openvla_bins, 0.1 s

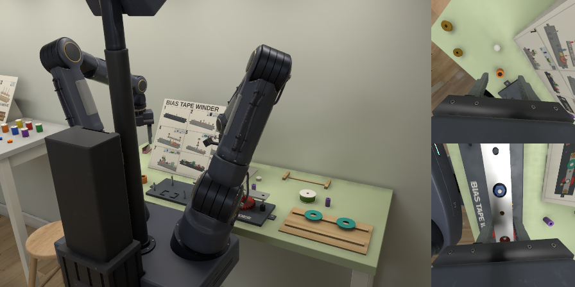R 49 145 1240, 2 93 37, 48 -33 81, 40. L -288 -7 1425, 2 93 37, 96 -12 25, 61. Base. Camera 663, -2 -93 -37

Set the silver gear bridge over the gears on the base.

128 132 130 128 128 128 69 128 128 128 128 128 128 142 128 128 128
